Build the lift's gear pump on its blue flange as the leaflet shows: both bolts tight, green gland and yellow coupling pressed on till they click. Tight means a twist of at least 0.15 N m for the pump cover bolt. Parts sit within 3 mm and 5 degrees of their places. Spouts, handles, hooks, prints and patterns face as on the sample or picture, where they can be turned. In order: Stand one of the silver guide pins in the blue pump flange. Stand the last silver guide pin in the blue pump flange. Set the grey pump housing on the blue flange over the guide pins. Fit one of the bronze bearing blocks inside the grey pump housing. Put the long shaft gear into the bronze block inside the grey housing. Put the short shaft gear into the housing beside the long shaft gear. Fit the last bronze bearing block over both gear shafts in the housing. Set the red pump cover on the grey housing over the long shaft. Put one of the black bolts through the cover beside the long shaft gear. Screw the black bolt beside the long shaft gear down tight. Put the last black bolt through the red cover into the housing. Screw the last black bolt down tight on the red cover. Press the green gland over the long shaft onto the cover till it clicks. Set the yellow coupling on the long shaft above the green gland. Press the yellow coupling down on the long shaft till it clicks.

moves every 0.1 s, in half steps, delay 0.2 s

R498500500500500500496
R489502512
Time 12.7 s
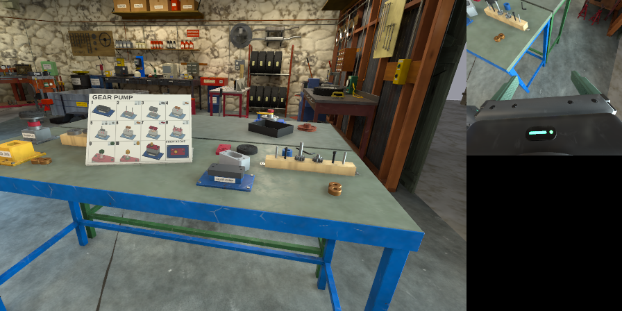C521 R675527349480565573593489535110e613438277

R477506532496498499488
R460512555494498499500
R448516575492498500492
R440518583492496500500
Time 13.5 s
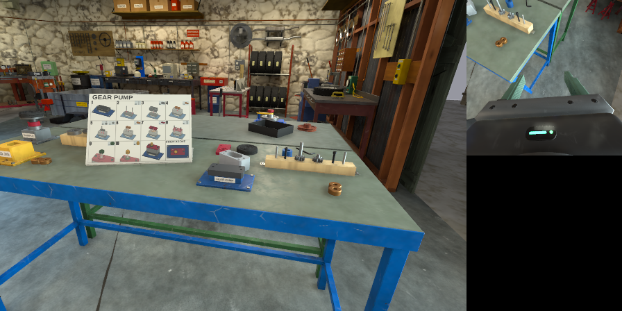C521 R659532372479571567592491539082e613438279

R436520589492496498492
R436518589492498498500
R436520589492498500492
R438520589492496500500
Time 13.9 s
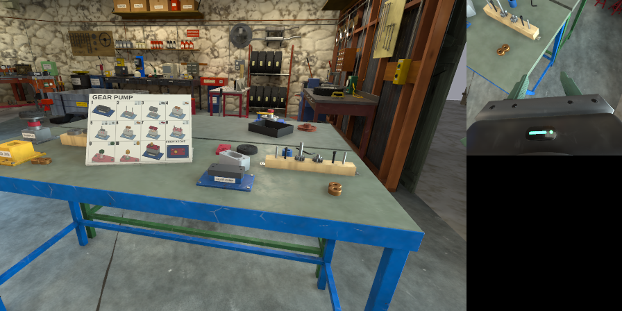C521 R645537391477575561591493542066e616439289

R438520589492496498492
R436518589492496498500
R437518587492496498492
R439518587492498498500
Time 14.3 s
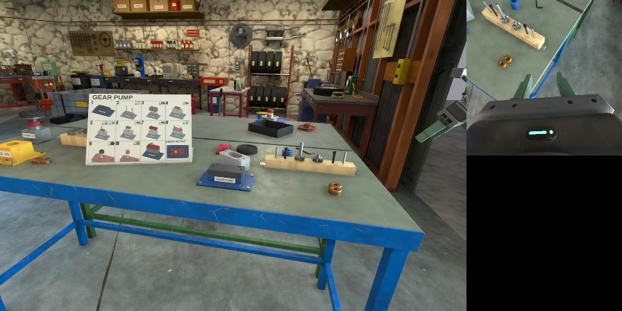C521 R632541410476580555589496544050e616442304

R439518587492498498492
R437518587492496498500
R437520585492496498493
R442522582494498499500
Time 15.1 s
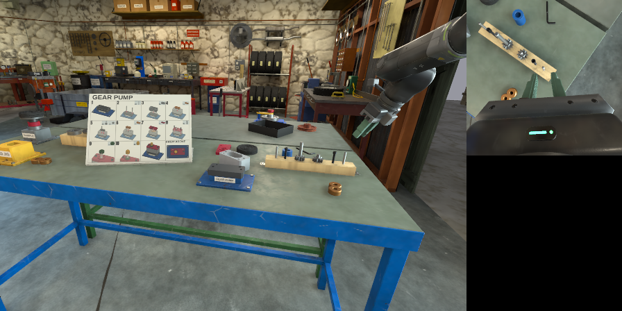C521 R606551447476587544587499549027e608457337

R500512498
hold
hold
hold
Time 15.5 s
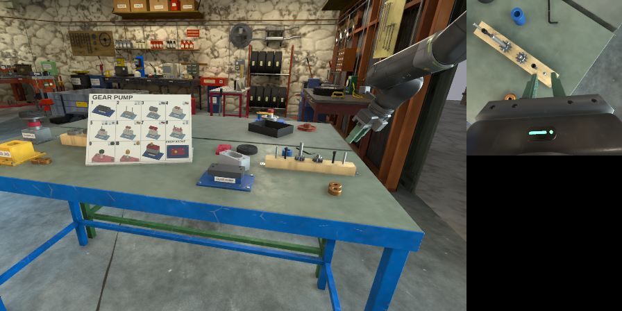C521 R605556450476587543587500549027e606462342

hold
R501496496
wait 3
R494518507
R488538516
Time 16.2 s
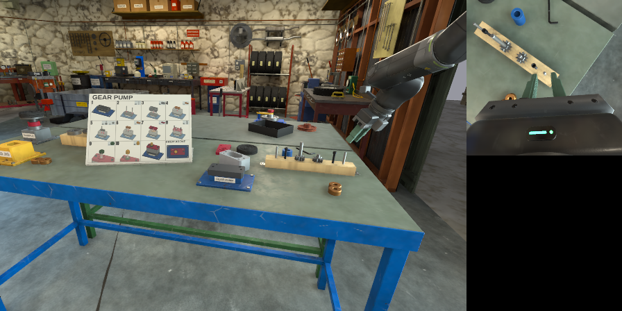C521 R605556449476587543587500549027e607461342

R488556518
R494558511
R497552504
R500540498
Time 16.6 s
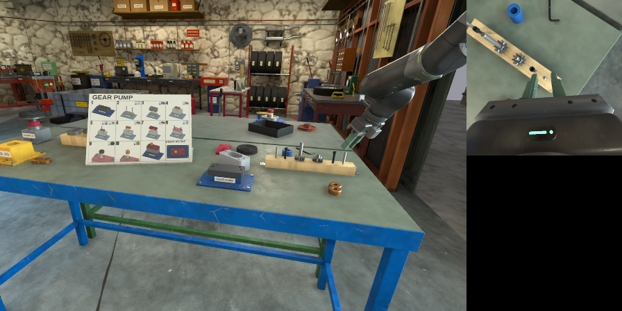C521 R603565453476587543587500549027e606465347

R501522496
hold
hold
R500498498500500500473
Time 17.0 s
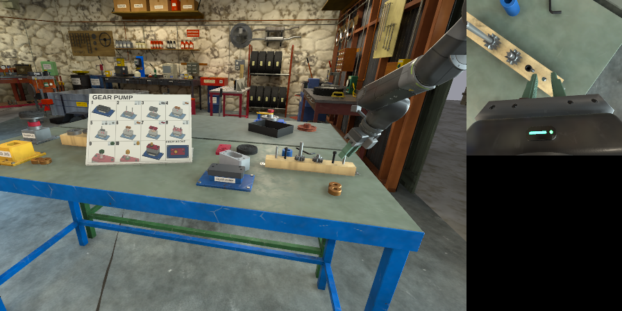C521 R602573453476587543587500549027e605469351

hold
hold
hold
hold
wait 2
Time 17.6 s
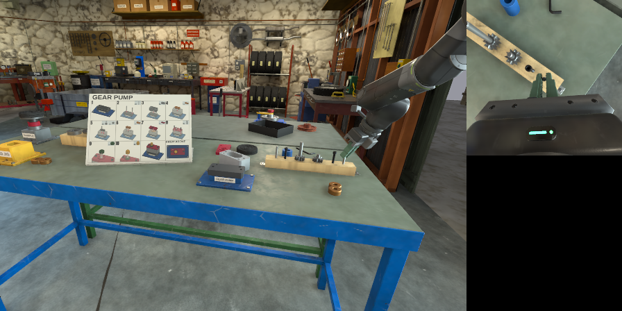C521 R602573453476587543587500549007e605469351

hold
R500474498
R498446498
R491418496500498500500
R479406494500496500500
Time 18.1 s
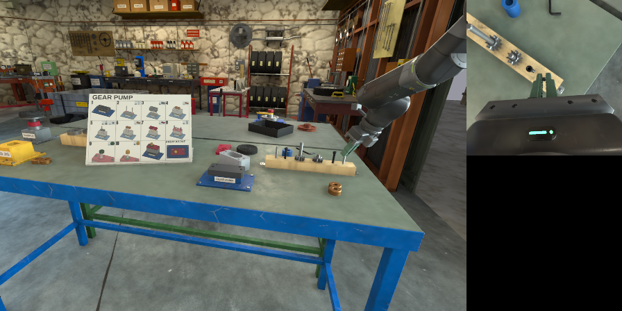C521 R602569453476587543587500549007e605469350

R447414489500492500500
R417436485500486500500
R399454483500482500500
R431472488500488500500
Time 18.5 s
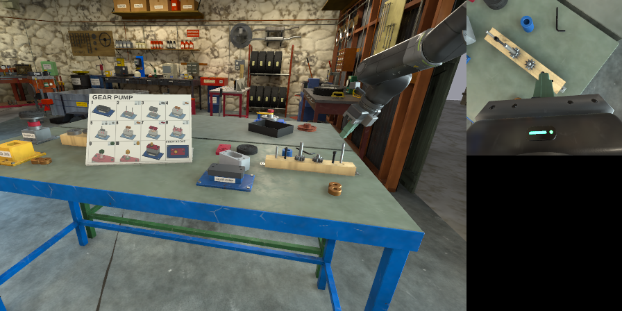C521 R594552451474587542585500553000e603462343

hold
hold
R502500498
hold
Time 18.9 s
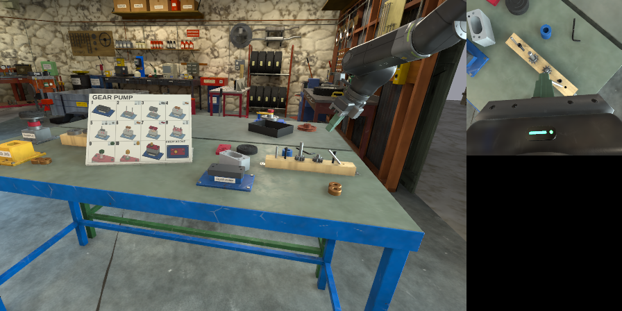C521 R583547450471587540581500558000e598460340

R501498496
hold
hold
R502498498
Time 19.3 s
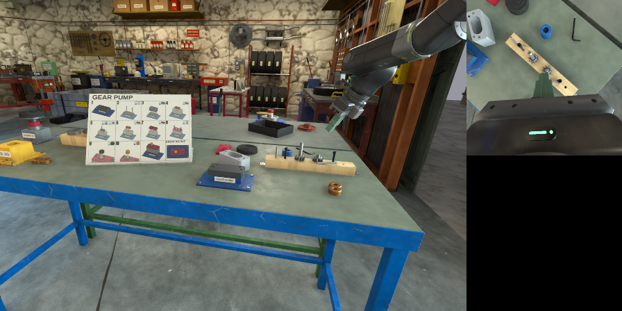C521 R583547450471587540581500558000e598460340

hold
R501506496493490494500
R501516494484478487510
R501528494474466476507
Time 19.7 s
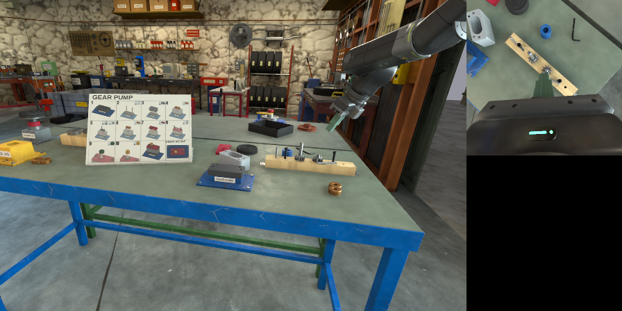C521 R583547450471587539581500559000e598460340

R503534495470458469508
R505538495469454463500
R508538493472452459509
R509536496475450456500
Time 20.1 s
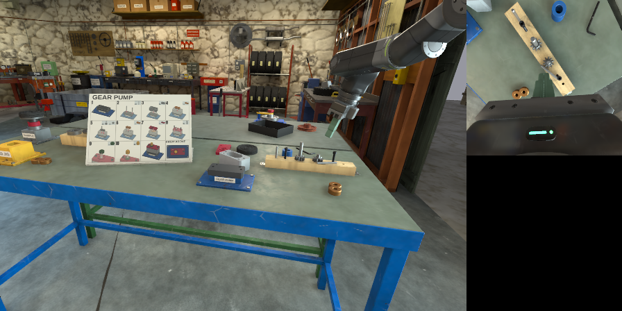C521 R583554449481597515562500578004e595469349

R509534498479450455504
R510534500484452452500
R512532502488452450500
R511530504494454452500
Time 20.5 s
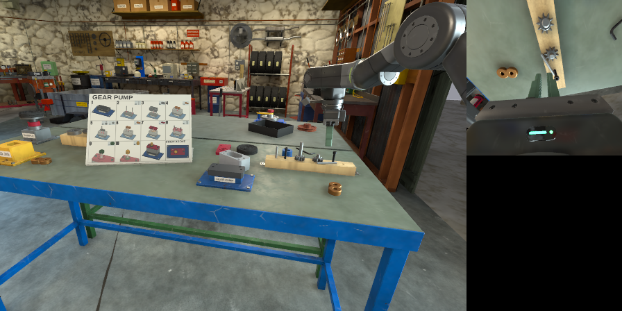C521 R585562449512599496530500595011e587483360

R511528506497456454503
R507526504499466465500
R504526503501478478500
R504514501502488490500
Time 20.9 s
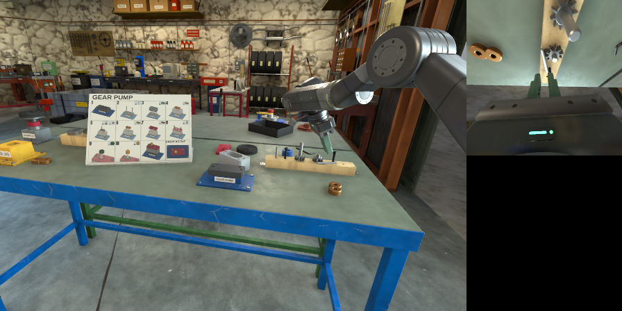C521 R587569450546589501497500600014e577491363

hold
hold
hold
R505514497500502500500
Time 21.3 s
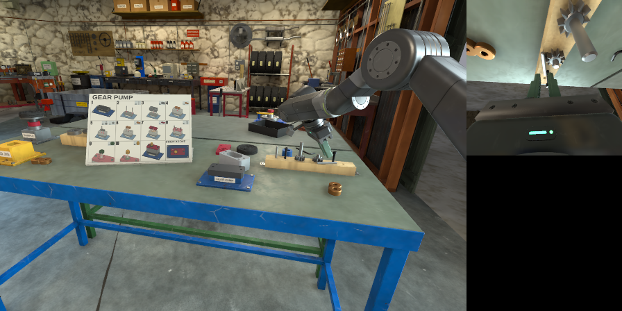C521 R587571451552585505489500599014e575492362

R511530498
R513534499500502500500
R511528498
R505514497
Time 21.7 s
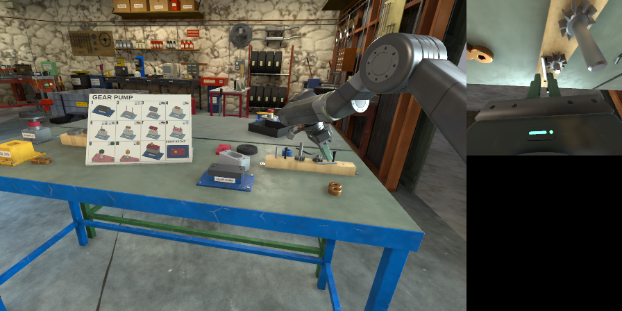C521 R588576451552585505490500600014e575494363

hold
R500498498
R500498498500500500486
hold
hold
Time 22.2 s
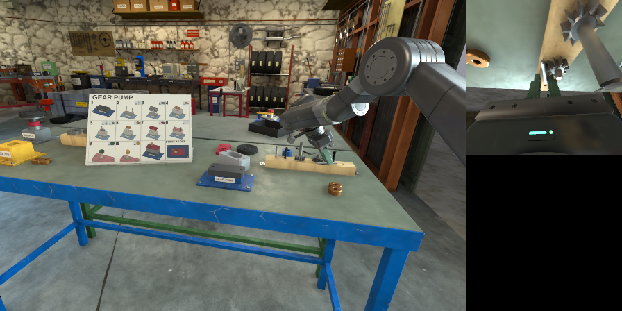C521 R589579451552585505491500600014e575495364

hold
hold
hold
hold
hold
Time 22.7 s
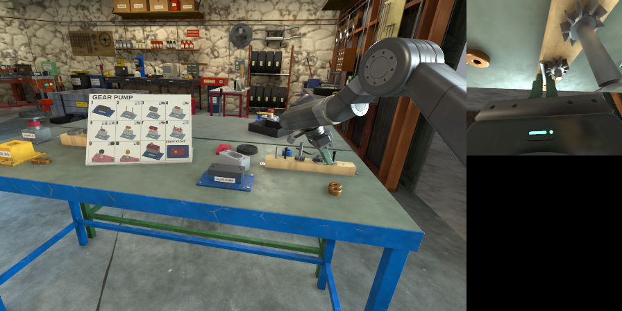C521 R589579451552585504491501600006e575495364

R503474495
R502446490
R496418489502500502500
R482410490500502508500
R446426487499508524500
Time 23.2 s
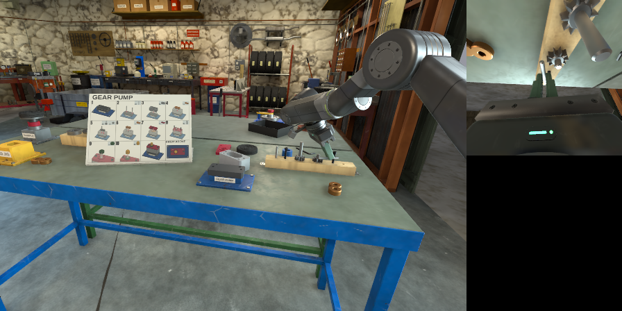C521 R589572450552585505491500600006e576492363

R410458481498512540500
R388486477498514549500
R381498475499516553500
R378504477501516553500
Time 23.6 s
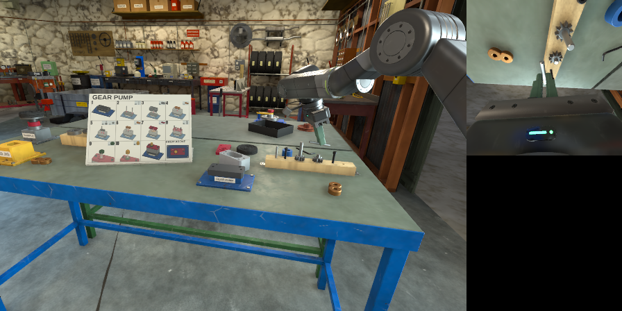C521 R575559447533594502497500600006e575486358

R378504477501516553500
R378504477503516556500
R378502479507516557500
R378500479509516555500
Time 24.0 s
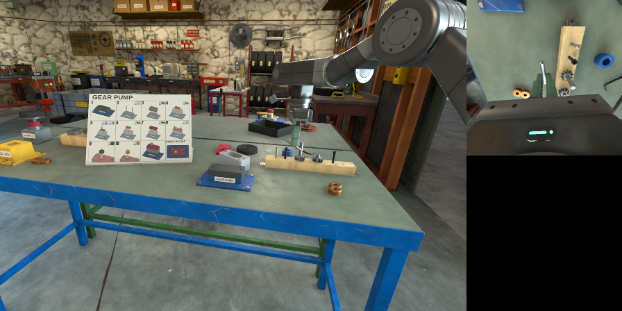C521 R549560443496600500508500600006e574482355

R378498479509516553500
R380498479509516553500
R381498481511516553500
R381496481513516554500
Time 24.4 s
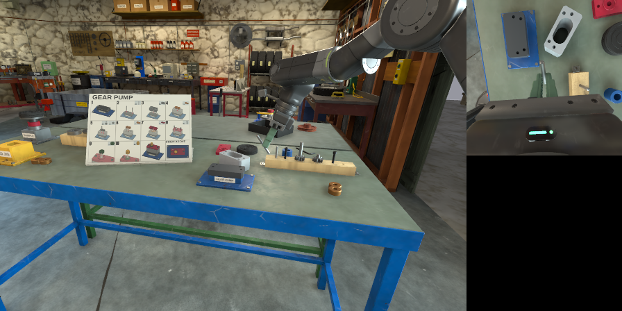C521 R523560438459591508520500598006e573477349

R383494482516516552500
R391500483516516548500
R405510486515514544500
R439524489510508529500
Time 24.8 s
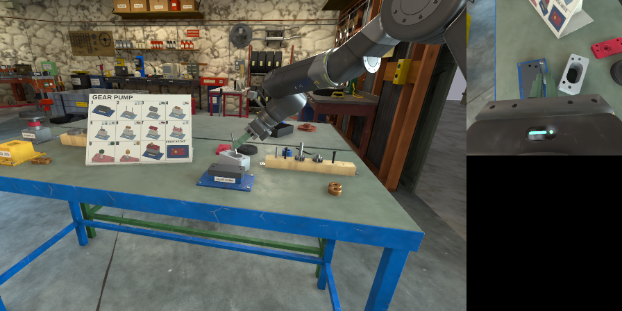C521 R497559435430568523531500595006e570474345

R475534495505504513500
R495522497
hold
R503498496
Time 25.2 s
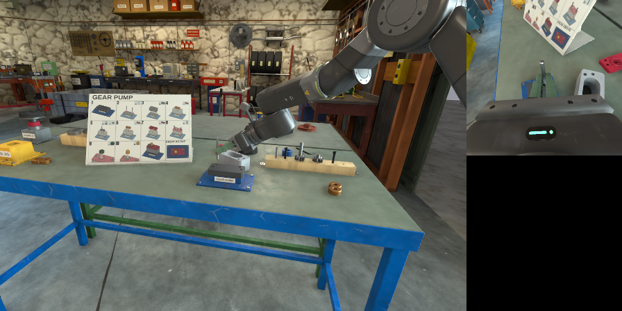C521 R486565433421553530536500593006e566477346

hold
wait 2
R499508496502500502500
R495518495
R497522495
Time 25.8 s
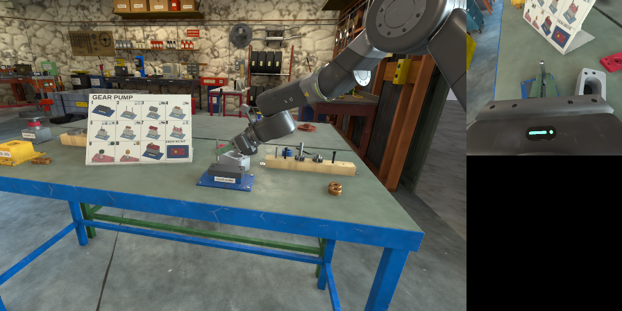C521 R486565433421553530536500593006e566478347

R499518496
R500520498
R500526498
R500530498
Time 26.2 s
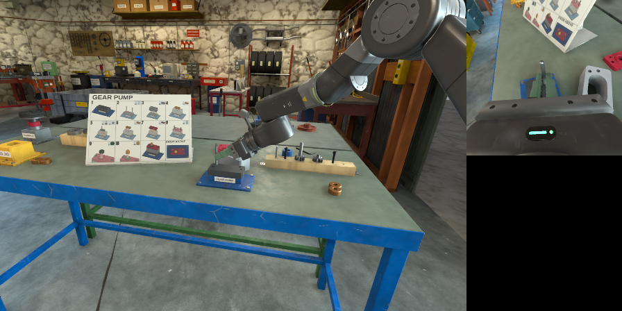C521 R485569433420552531536500593007e565480348

R500530498
R500520498
hold
hold
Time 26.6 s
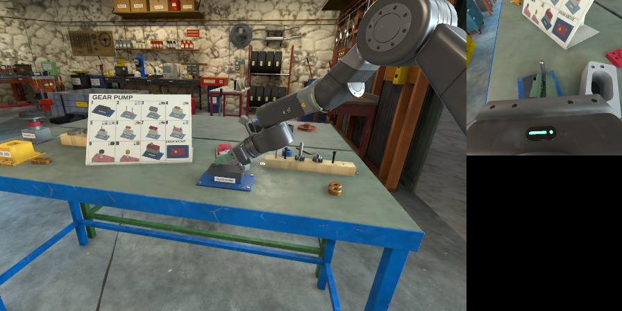C521 R485574433420551531536499593007e564482350

R500510498
R500502498496500497515
hold
hold
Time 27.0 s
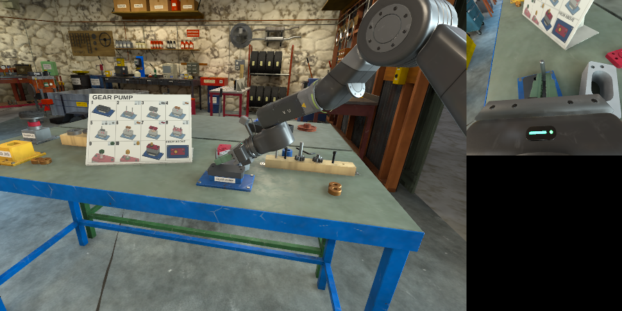C521 R485574433420551531536500593006e564483350

hold
R500498498
hold
hold
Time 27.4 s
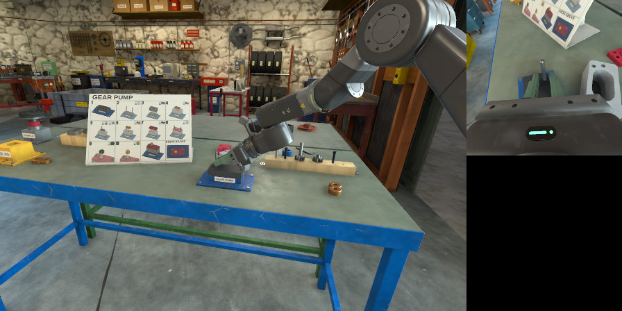C521 R485574433420552530536500593021e564483350

R500474498
R500448498
R500420498
R504404499
R519402506499504496500
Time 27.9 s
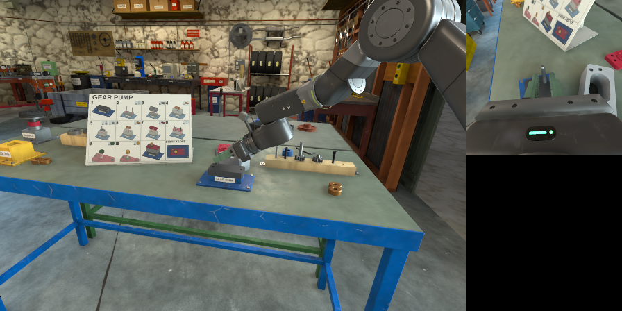C521 R485569433420552530536500593021e565480348

R539414518498508491500
R564450536495512487500
R586488549492516482503
R597512555490520480500
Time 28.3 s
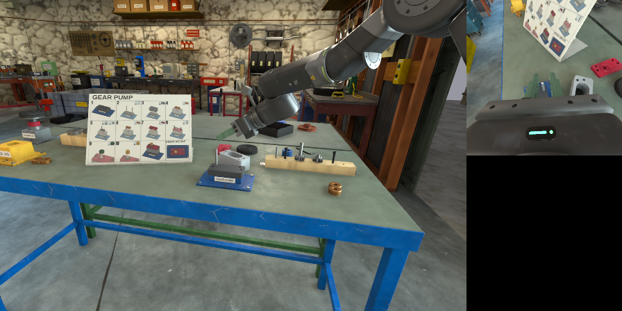C521 R489550435422554532538500592021e569471341

R599514553490520480500
R600516551488520479500
R600516551488518479500
R599516553488518479500
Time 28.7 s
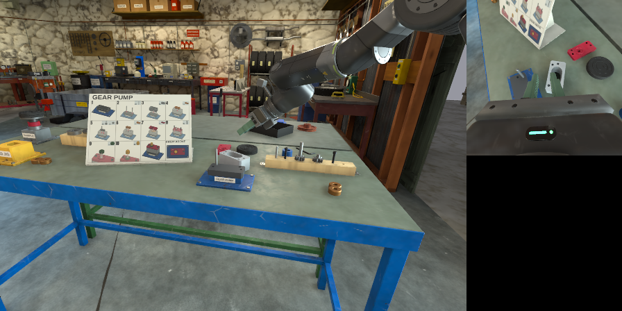C521 R508550446435567537550500587024e573471344

R598516551486520481500
R593522546487518483500
R582530540489516485500
R552534525492510490500
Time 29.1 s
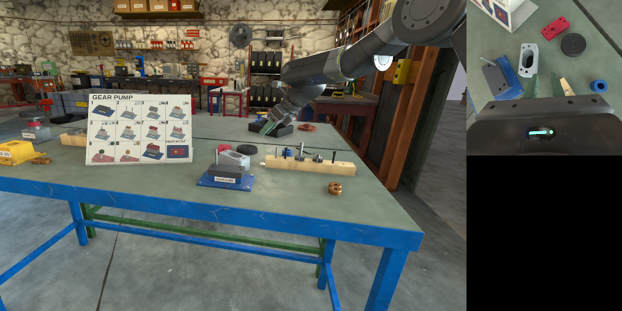C521 R529554458452579537561501579024e577475350

R523534509497504495500
R506522499
hold
hold
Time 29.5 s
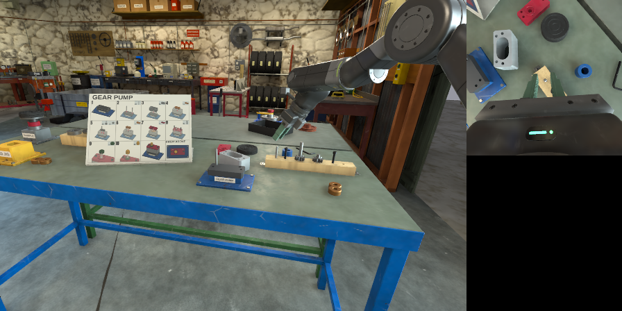C521 R541561464460585535567500574024e579481356

hold
R500510498
R500524498
R500536498
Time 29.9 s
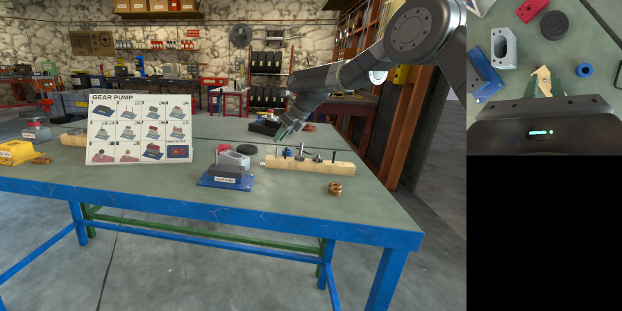C521 R541562464461585536567500574024e579481356

R500536498
R500530498
R500522498
R501512496
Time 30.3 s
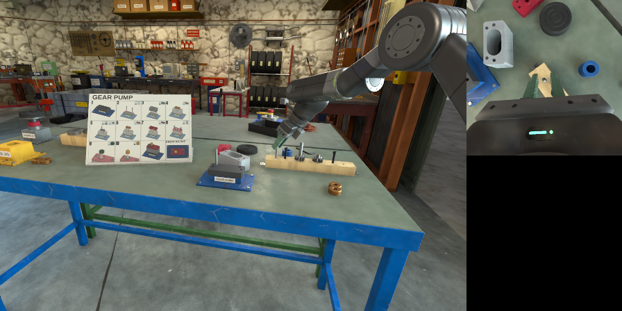C521 R541570464461585536567500574024e579484358

R501504496
hold
R500498498500500500475
hold
hold
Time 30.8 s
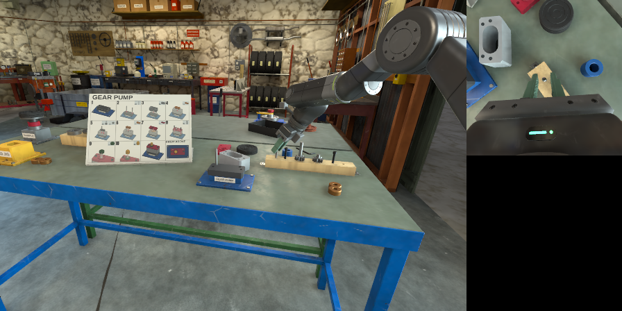C521 R540573464461585536567500574024e578485359

R502496498
hold
hold
hold
hold
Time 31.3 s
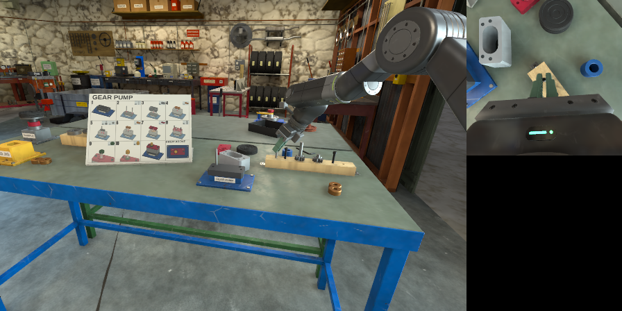C521 R540573464461585536567500574007e578485359

R501474496
R501446496
R494418491
R482410480500496500500
R456430456500490500500
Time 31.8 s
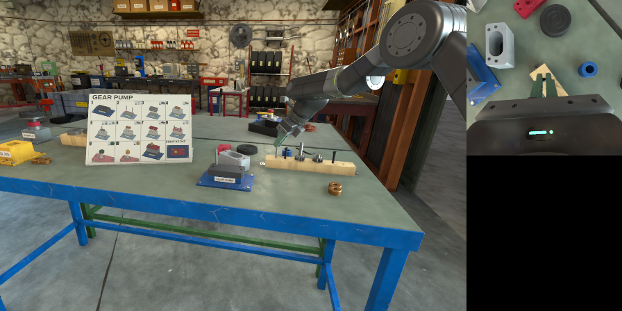C521 R540566464461585536567500574007e579483357

R434460435500484500500
R420484424500480500500
R418494422500480500500
R419500420500480500500
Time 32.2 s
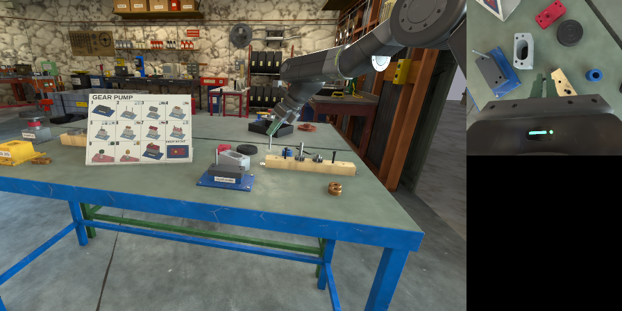C521 R529553454458585532561500579007e577475350

R421498420500480500500
R424504423500480500500
R432512433500484500500
R456526456500490502500
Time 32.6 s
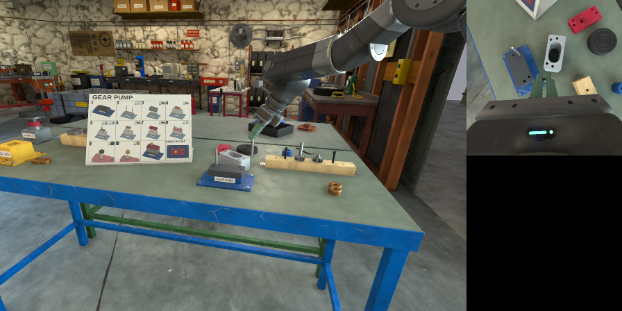C521 R512554438454585526548500587007e571470342

R480532477500494502500
R496522491
R501506496
hold
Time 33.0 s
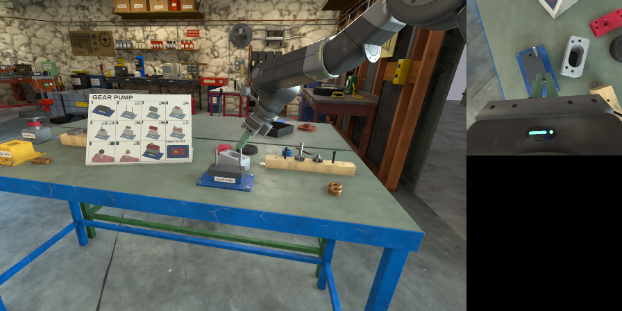C521 R504560430452585522542500591007e566470339

hold
R502504500
R504510503
R502514500
R502516498
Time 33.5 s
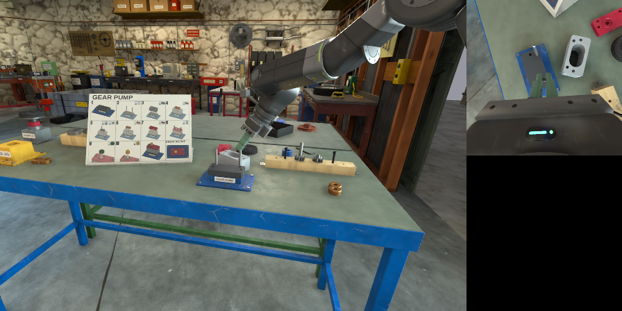C521 R504560430452585522542500591007e566470339

R502522498
R500528498
R500530500
R500528500
